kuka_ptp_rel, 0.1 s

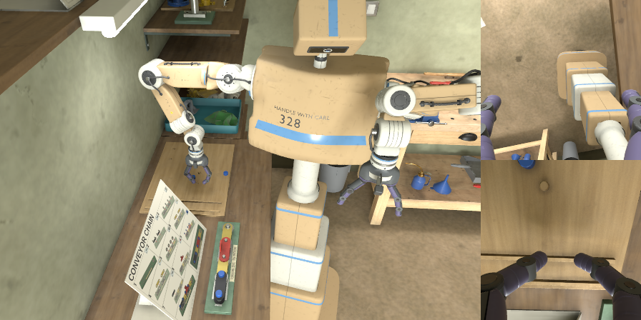R joints 23 91 -107 128 -9 -37 -7, 39 -436 99, -1 0 -100, -21 98 0, 28, tips 0 -23 146, 0 22 147. L joints 126 26 -104 107 -83 32 -101, 356 200 444, 0 0 -100, 0 -100 0, 126, tips 0 75 146, 0 -74 147. Torso joints 714. Base. Camera 1121 74 1160, -75 -23 -63, -28 96 0

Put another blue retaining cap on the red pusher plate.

R: PTP_REL {A1 -2.62, A2 1.11, A3 -2.67, A4 -2.06, A5 5.96, A6 3.42, A7 -3.42}
R: GRIP(28.5)
